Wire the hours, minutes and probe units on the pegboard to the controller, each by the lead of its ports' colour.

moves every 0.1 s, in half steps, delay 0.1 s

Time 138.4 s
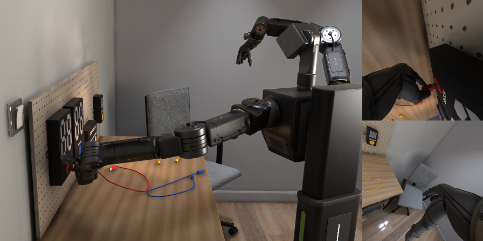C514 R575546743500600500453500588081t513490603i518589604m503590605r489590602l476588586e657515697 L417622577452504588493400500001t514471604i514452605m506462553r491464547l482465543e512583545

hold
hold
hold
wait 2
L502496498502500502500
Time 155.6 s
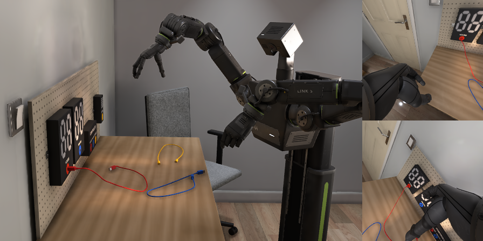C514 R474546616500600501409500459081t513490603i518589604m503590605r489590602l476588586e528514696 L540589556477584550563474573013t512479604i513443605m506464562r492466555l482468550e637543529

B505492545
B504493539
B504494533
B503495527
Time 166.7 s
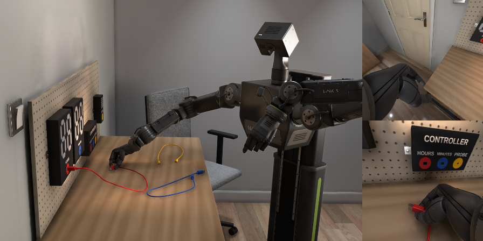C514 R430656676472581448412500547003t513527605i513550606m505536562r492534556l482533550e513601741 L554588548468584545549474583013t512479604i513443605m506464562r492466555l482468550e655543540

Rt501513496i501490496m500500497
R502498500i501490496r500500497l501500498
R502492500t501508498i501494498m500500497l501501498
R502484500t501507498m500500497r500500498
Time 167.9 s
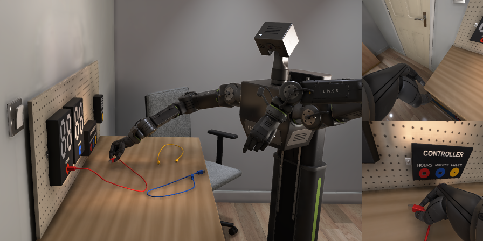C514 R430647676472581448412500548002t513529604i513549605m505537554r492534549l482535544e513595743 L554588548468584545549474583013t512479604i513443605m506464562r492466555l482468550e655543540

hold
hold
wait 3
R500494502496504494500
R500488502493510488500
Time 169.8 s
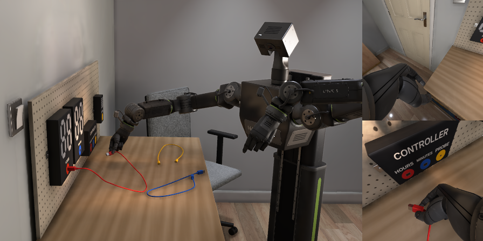C514 R428640678484570430445552565002t513529604i513549605m505538554r492535548l482535544e509596739 L554588548468584545549474583013t512479604i513443605m506464562r492466555l482468550e655543540

R495494510469526480500
R495496510469526480500
R495496510469526482500
R493496510467526482500t502507498
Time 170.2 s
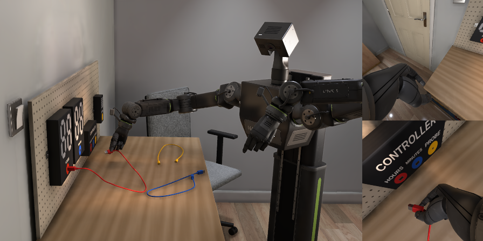C514 R427639680482559421463570561002t513529604i513549605m505538554r492535548l482535544e509596739 L554588548468584545549474583013t512479604i513443605m506464562r492466555l482468550e655543540

R493496510467526484500
R494496508465526486500
R494496508465526488500
R494496508465526490500
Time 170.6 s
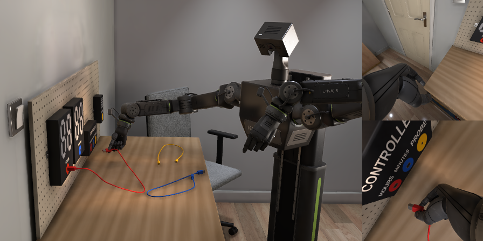C514 R426638681474545414480584550002t514528604i513549605m505538554r492535548l482535544e510597740 L554588548468584545549474583013t512479604i513443605m506464562r492466555l482468550e655543540

R491498509464526492500
R489498509464526492500
R488498507464526494500
R488498505464526496500
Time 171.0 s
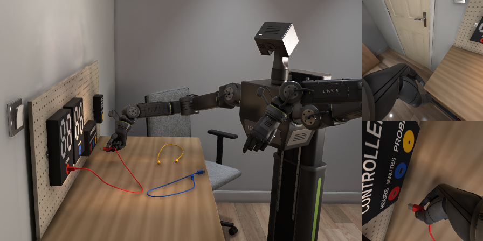C514 R423637682461526411494595530002t514528604i513549605m505538554r492535548l482535544e512599741 L554588548468584545549474583013t512479604i513443605m506464562r492466555l482468550e655543540

R486500505466524496500
R486500505472522498500
R484500503480516499500
R482500503486510501500
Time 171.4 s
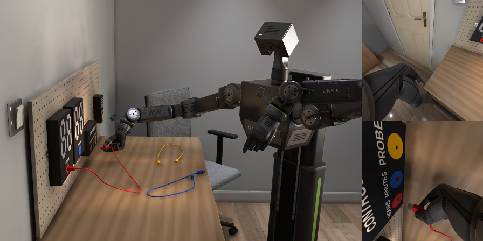C514 R420636683449509414500599511002t514528604i513549605m505538554r492535548l482535544e514603741 L554588548468584545549474583013t512479604i513443605m506464562r492466555l482468550e655543540

R482498501
R486498501
R492498500500502500500
R496500500
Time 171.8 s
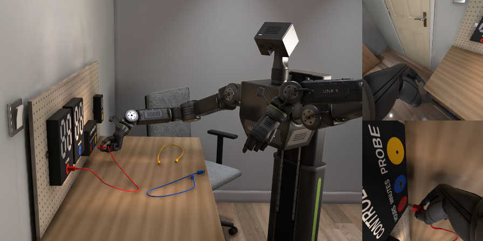C514 R416636684445504416500600504002t514528604i513549605m505538554r492535548l482535544e514606738 L554588548468584545549474583013t512479604i513443605m506464562r492466555l482468550e655543540

hold
hold
hold
hold
hold
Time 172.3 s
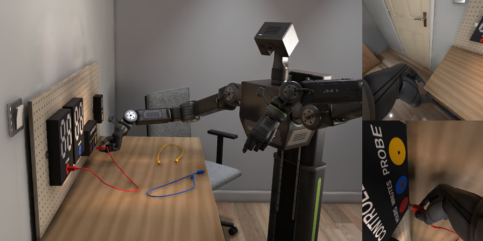C514 R416637684445504417500600505002t514528604i513549605m505538554r492535548l482535544e513606738 L554588548468584545549474583013t512479604i513443605m506464562r492466555l482468550e655543540

R500496500500500498500
R498496500500500496500
R494498498
R494498498500498496500
R496498498500498496500
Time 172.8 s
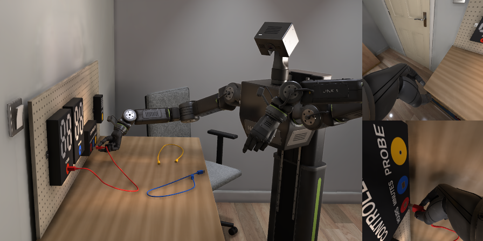C514 R415637683445505417502600505002t514528604i513549605m505538554r492535548l482535544e512606737 L554588548468584545549474583013t512479604i513443605m506464562r492466555l482468550e655543540

R498498500500500496500
R500498500
hold
hold
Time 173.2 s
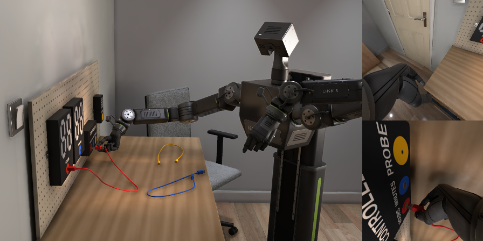C514 R414637683445506417504600505002t514528604i513549605m505538554r492535548l482535544e511606735 L554588548468584545549474583013t512479604i513443605m506464562r492466555l482468550e655543540

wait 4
R500498500502500502500
R498498500504500504500
R496498500
R496498500
R496498500
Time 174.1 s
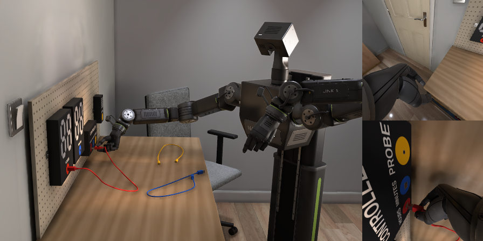C514 R413637683445507417503600507002t514528604i513549605m505538554r492535548l482535544e511606735 L554588548468584545549474583013t512479604i513443605m506464562r492466555l482468550e655543540

R496498500
R496498500
R496498500
R496498500t501509497i501492497m500500499
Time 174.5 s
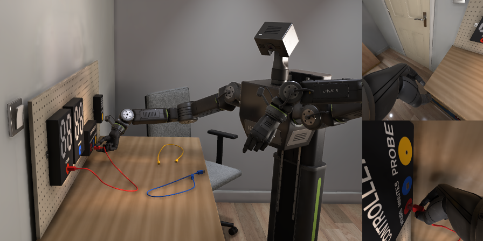C514 R413637683445507417503600507002t513529604i513549605m505538554r492535548l482535544e510606734 L554588548468584545549474583013t512479604i513443605m506464562r492466555l482468550e655543540

R496498500t502510497i502490497r500501499l500500499
Rt502512496i502488496
Rt503513496i502487495m500500499
Rt503514495i502485494
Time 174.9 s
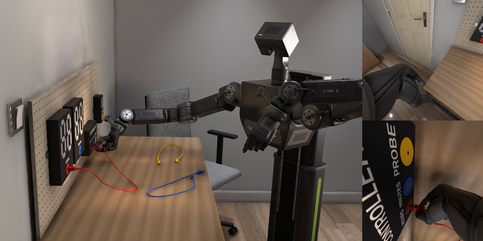C514 R412637683445507417503600507001t513529604i514549605m505538554r492536548l482535543e509607733 L554588548468584545549474583013t512479604i513443605m506464562r492466555l482468550e655543540

Rt503515495i503484494
hold
hold
R502496500
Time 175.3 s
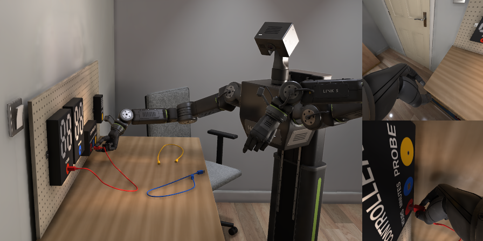C514 R412637683445507417503600507001t513530604i514549605m505538553r492536548l482535543e509607733 L554588548468584545549474583013t512479604i513443605m506464562r492466555l482468550e655543540

R504496500
R506496500
R508498498
R508498500t502509497i501489496r500500499
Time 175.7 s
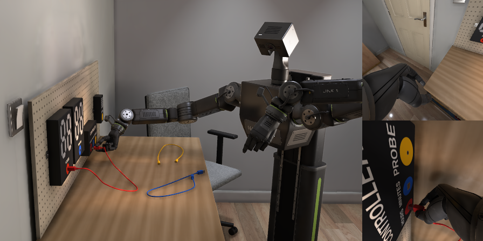C514 R412637683445507417503600507001t514530604i514549606m505538553r492536548l482535543e510606734 L554588548468584545549474583013t512479604i513443605m506464562r492466555l482468550e655543540

R508498500t502505498i500493497
hold
Rt501506498m500500501r500500501
Rt501507498i501494498l500500501
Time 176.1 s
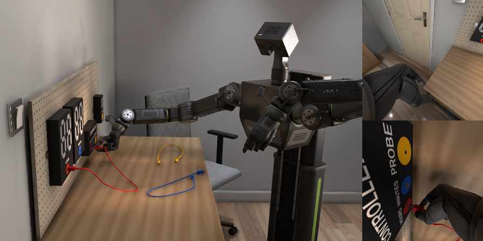C514 R413637683445507417503600507002t514528604i513549605m505538553r492536547l482535543e510606735 L554588548468584545549474583013t512479604i513443605m506464562r492466555l482468550e655543540

hold
hold
R502500498
R502500498498498502500
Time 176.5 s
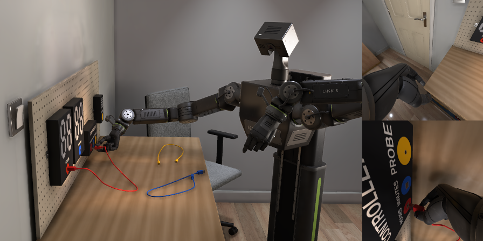C514 R413636683445507417503600507002t515528604i514549605m505538554r492536548l481535544e510606735 L554588548468584545549474583013t512479604i513443605m506464562r492466555l482468550e655543540

R502502496
R502502498498498504500
R500500498
R498498500
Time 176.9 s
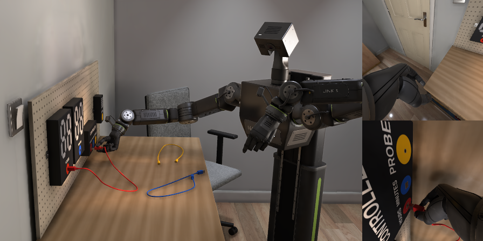C514 R413637683446506416502600506002t515528604i514549605m505538554r492536548l481535544e510607734 L554588548468584545549474583013t512479604i513443605m506464562r492466555l482468550e655543540

R496498500
R496498500
R496498500
R496498500
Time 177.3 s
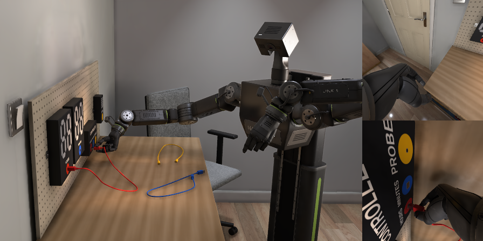C514 R412637682446505416501600505002t514528604i514549605m505538554r492536548l481535544e510607733 L554588548468584545549474583013t512479604i513443605m506464562r492466555l482468550e655543540

R496498500t500508498i501493498
R496498500t500509497i501491497
Rt501511497i502489496m500500499r500500499l501500499
Rt502512496i502487495
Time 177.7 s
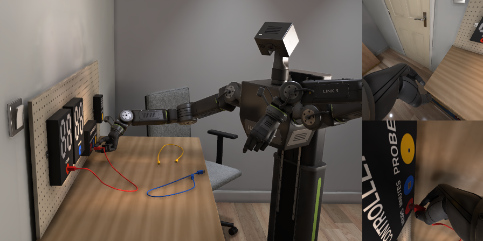C514 R412637682446505416501600506002t513529604i513549605m505538554r492536548l481535544e509608733 L554588548468584545549474583013t512479604i513443605m506464562r492466555l482468550e655543540

Rt503513496i503485495
Rt503515495i503484494
hold
Ri502484493
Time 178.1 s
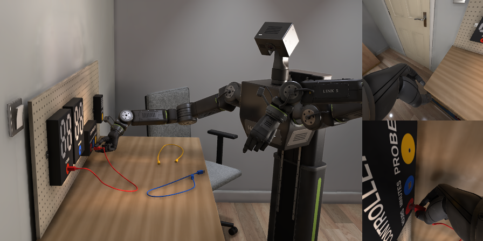C514 R412637682446505416501600506001t513530604i514549606m506538553r492536547l482535543e509608732 L554588548468584545549474583013t512479604i513443605m506464562r492466555l482468550e655543540

Rl500501500
hold
hold
hold
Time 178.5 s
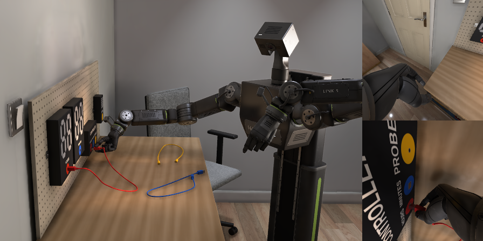C514 R411637682446505416501600506001t513530604i514549605m506538553r492536547l482535543e509608732 L554588548468584545549474583013t512479604i513443605m506464562r492466555l482468550e655543540

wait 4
R502498502
R506498502
R508498500
R508498500
R508498500t502510497i501489496
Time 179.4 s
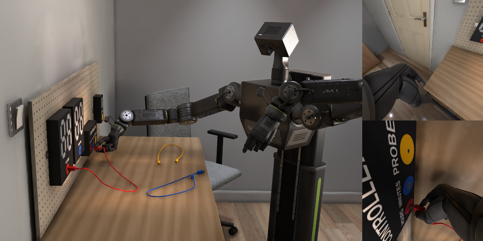C514 R412637682446505416501600506001t514530604i514549605m506538553r492536547l482536543e510607733 L554588548468584545549474583013t512479604i513443605m506464562r492466555l482468550e655543540

R508498500t502506498i501493498
hold
Rt501506498i501493498m500500501l500499501
Rr499500501
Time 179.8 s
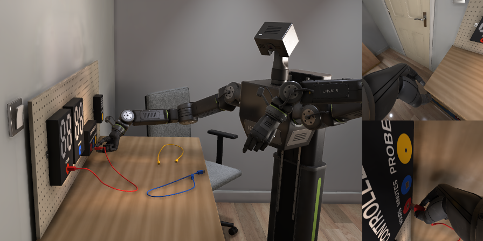C514 R413637682446505416501600506002t515529604i513549605m506538553r492536547l482536543e510607734 L554588548468584545549474583013t512479604i513443605m506464562r492466555l482468550e655543540

hold
hold
R516498501
R530498502
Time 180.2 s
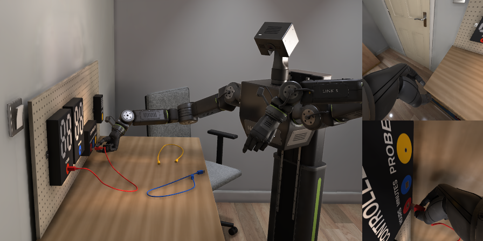C514 R413637682446505416501600506002t514529604i513549605m506538554r491536548l482535544e510607734 L554588548468584545549474583013t512479604i513443605m506464562r492466555l482468550e655543540

R546498503
R554498503e533474548
R552498503
R542498501t500508498i502491497
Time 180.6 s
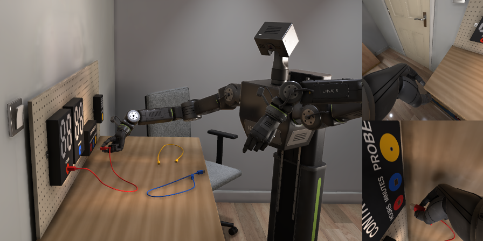C514 R420637683446505416501600506002t514529604i513549605m506538554r491536548l482535544e515605740 L554588548468584545549474583013t512479604i513443605m506464562r492466555l482468550e655543540

R526498500t499506498i501493497r500500499
hold
Rt500507498
Rt501507498
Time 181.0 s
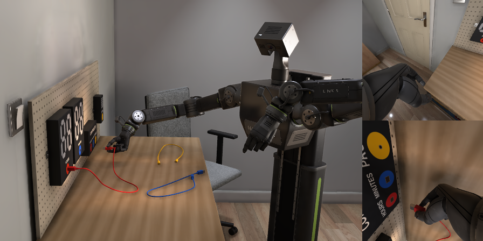C514 R424637683446505416501600505002t513528604i513549605m506538554r491536548l482535544e518602745 L554588548468584545549474583013t512479604i513443605m506464562r492466555l482468550e655543540

hold
R500498500
R486498501498496502500
R468498502496494502500
R454498503494492504500
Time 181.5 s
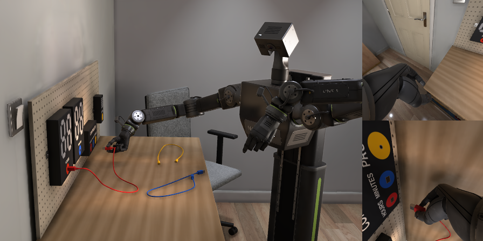C514 R424637683446505416501600505002t513528604i513549605m506538554r491536548l482535544e518603744 L554588548468584545549474583013t512479604i513443605m506464562r492466555l482468550e655543540

R452498501494492504500t501508498i501493498
R462498500496492502500t501510497i501491497
R472498500496494502500t502511497i502490497m500500499
R484498501t501509497i501491497l500501499
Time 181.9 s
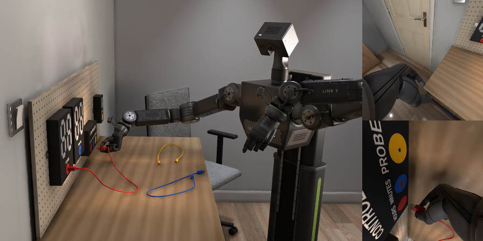C514 R416637683451501413499600502002t513529604i513549605m506538554r491536548l482535544e512608736 L554588548468584545549474583013t512479604i513443605m506464562r492466555l482468550e655543540

R492498502t501506498i501493498
hold
R500498500m500500501l501500501
Rr500500501l501499501
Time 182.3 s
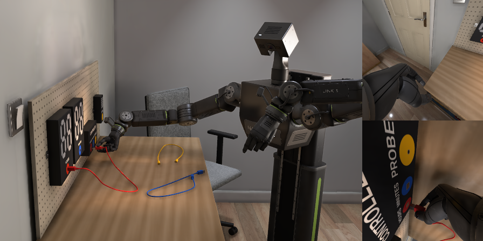C514 R413637683452500412498600501002t513529604i513549605m506538553r491536547l481535543e510608733 L554588548468584545549474583013t512479604i513443605m506464562r492466555l482468550e655543540

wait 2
R500496502502500498500
R498494502504500494500
R496494502
R496496502
